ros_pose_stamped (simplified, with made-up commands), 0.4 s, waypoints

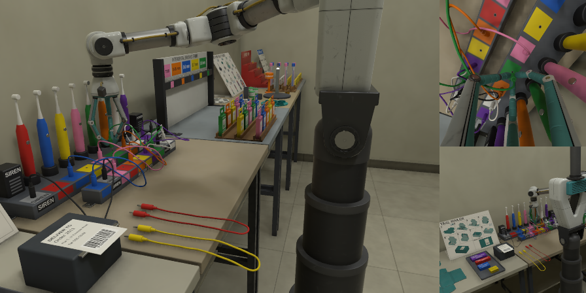R 673 -241 76, 0 -1 -100, 100 -1 0, 9, tips 0 -11 199, 10 6 199, -9 5 199. Base. Camera 45 644 391, 28 -91 -31, -96 -29 -1
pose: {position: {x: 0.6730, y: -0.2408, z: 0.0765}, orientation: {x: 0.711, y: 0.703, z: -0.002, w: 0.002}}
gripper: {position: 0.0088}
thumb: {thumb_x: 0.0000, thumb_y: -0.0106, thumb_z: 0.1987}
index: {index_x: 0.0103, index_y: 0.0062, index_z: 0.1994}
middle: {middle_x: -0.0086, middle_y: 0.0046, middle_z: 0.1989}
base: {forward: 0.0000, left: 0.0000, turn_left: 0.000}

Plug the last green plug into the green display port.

pose: {position: {x: 0.6725, y: -0.2409, z: 0.0632}, orientation: {x: 0.711, y: 0.703, z: 0.000, w: 0.003}}
gripper: {position: 0.0000}
thumb: {thumb_x: 0.0000, thumb_y: -0.0057, thumb_z: 0.1972}
index: {index_x: 0.0043, index_y: 0.0024, index_z: 0.1965}
middle: {middle_x: -0.0031, middle_y: 0.0015, middle_z: 0.1968}
base: {forward: 0.0001, left: 0.0001, turn_left: 0.000}
